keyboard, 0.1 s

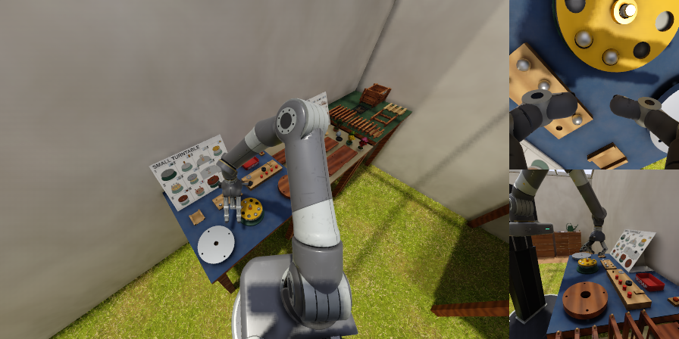R -110 809 480, 1 100 -6, 3 -6 -100, 32, tips 0 -29 158, 30 124 157, 0 26 160, -30 120 161. Base. Camera 1703, 0 75 66, 100 0 0

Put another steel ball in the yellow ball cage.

> a20 f7 w4 k1 x1
